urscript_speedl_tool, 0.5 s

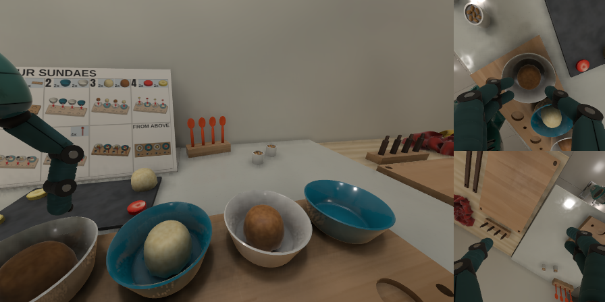R 455 -125 177, 12 97 23, -72 25 -64, 112, tips 0 -65 145, 12 64 147, -12 63 147. L -182 109 103, 1 100 0, 30 0 95, 47, tips 0 33 146, 12 -32 147, -12 -31 147. Base. Head -13 22. Camera 221, 0 37 93, 100 0 0

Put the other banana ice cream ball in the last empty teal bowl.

speedl(in_tool([0.000, 0.000, 0.000, 0.00, 0.00, 0.00]), a=5) # right
rq_move(27) # right
set_thumb([0.000, 0.000, 0.000]) # right
set_index([0.000, 0.000, 0.000]) # right
set_middle([0.000, 0.000, 0.000]) # right
speedl(in_tool([0.012, 0.034, -0.002, 0.00, 0.00, 0.04]), a=5) # left
rq_move(143) # left
set_thumb([0.000, 0.015, 0.001]) # left
set_index([0.000, -0.012, 0.001]) # left
set_middle([0.000, -0.014, 0.000]) # left
set_base([0.000, 0.000, 0.000])
set_head([0.00, 0.00])
